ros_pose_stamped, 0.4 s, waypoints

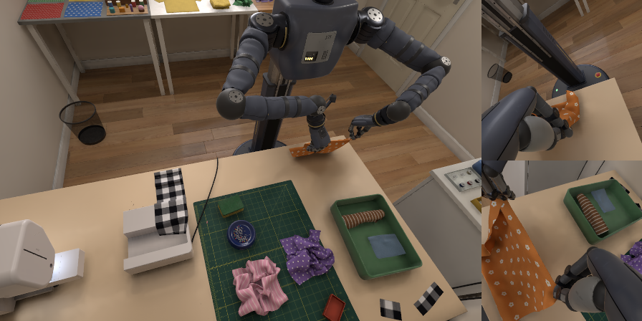R 355 -36 923, -36 1 -93, 83 46 -31, 0, tips 15 46 124, 21 53 126, 4 50 125, -12 47 122, -28 49 110. L 360 187 924, 16 5 -99, 94 31 17, 0, tips 11 -49 123, 21 -43 123, 3 -57 128, -13 -47 121, -28 -49 110. Base. Camera 874 -573 1677, -54 23 -81, 28 96 8
right_pose: {position: {x: 0.3550, y: -0.0360, z: 0.9231}, orientation: {x: -0.511, y: -0.840, z: 0.091, w: 0.157}}
right_gripper: {position: 0.0000}
right_thumb: {thumb_x: 0.0145, thumb_y: 0.0459, thumb_z: 0.1241}
right_index: {index_x: 0.0213, index_y: 0.0531, index_z: 0.1264}
right_middle: {middle_x: 0.0044, middle_y: 0.0501, middle_z: 0.1254}
right_ring: {ring_x: -0.0124, ring_y: 0.0473, ring_z: 0.1220}
right_little: {little_x: -0.0280, little_y: 0.0489, little_z: 0.1097}
left_pose: {position: {x: 0.3598, y: 0.1865, z: 0.9242}, orientation: {x: 0.583, y: 0.809, z: 0.068, w: 0.048}}
left_gripper: {position: 0.0000}
left_thumb: {thumb_x: 0.0109, thumb_y: -0.0489, thumb_z: 0.1227}
left_index: {index_x: 0.0205, index_y: -0.0426, index_z: 0.1228}
left_middle: {middle_x: 0.0032, middle_y: -0.0574, middle_z: 0.1284}
left_ring: {ring_x: -0.0126, ring_y: -0.0473, ring_z: 0.1212}
left_little: {little_x: -0.0279, little_y: -0.0487, little_z: 0.1095}
base: {forward: 0.0000, left: 0.0000, turn_left: 0.000}

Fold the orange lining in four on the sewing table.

right_pose: {position: {x: 0.3807, y: -0.0373, z: 0.8990}, orientation: {x: -0.527, y: -0.836, z: 0.076, w: 0.133}}
right_thumb: {thumb_x: 0.0180, thumb_y: 0.0728, thumb_z: 0.1100}
right_index: {index_x: 0.0193, index_y: 0.0342, index_z: 0.1182}
right_middle: {middle_x: 0.0048, middle_y: 0.0421, middle_z: 0.1213}
right_ring: {ring_x: -0.0124, ring_y: 0.0472, ring_z: 0.1220}
right_little: {little_x: -0.0279, little_y: 0.0488, little_z: 0.1097}
left_pose: {position: {x: 0.3851, y: 0.1864, z: 0.8999}, orientation: {x: 0.583, y: 0.809, z: 0.068, w: 0.048}}
left_thumb: {thumb_x: 0.0179, thumb_y: -0.0725, thumb_z: 0.1110}
left_index: {index_x: 0.0186, index_y: -0.0325, index_z: 0.1170}
left_middle: {middle_x: 0.0048, middle_y: -0.0418, middle_z: 0.1209}
left_ring: {ring_x: -0.0125, ring_y: -0.0480, ring_z: 0.1211}
left_little: {little_x: -0.0278, little_y: -0.0487, little_z: 0.1095}
base: {forward: -0.0001, left: 0.0000, turn_left: 0.001}
